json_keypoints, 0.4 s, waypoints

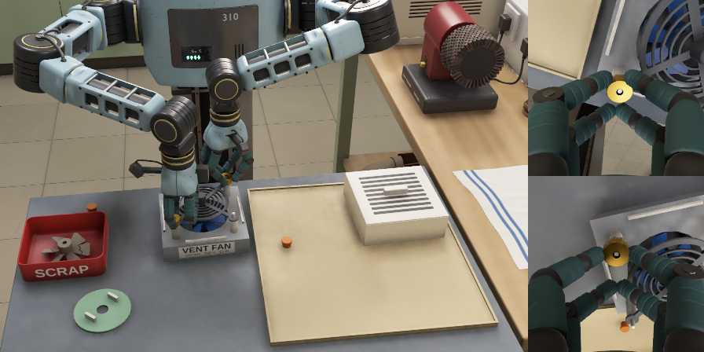R 505 -97 92, 0 0 -100, -99 16 0, 20, tips 18 -17 130, 19 19 131, -19 8 127, -19 -6 127. L 376 -1 92, 0 -1 -100, 34 -94 1, 9, tips 19 15 130, 19 -11 129, -19 -7 127, -19 7 127. Base. Camera 1542 -83 977, -79 11 -61, 13 99 0
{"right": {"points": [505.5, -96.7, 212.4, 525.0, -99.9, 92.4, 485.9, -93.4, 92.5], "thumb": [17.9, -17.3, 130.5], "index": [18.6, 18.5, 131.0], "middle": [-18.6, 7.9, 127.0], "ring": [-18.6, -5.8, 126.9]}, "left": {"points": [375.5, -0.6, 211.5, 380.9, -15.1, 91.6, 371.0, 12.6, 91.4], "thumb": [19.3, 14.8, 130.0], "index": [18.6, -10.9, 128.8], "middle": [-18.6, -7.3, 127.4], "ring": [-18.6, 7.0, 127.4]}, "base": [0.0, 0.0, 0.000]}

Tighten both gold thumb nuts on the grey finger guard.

{"right": {"points": [505.3, -97.2, 213.0, 517.8, -99.2, 93.0, 493.1, -95.1, 93.0], "thumb": [19.0, -12.1, 129.5], "index": [17.6, 7.4, 127.2], "middle": [-18.6, 10.3, 128.4], "ring": [-18.6, -8.1, 128.2]}, "left": {"points": [375.4, 16.4, 211.5, 364.1, 1.1, 91.5, 387.7, 30.8, 91.5], "thumb": [18.3, 17.6, 130.4], "index": [18.6, -16.8, 130.6], "middle": [-18.6, -17.3, 130.8], "ring": [-18.6, 17.0, 130.9]}}
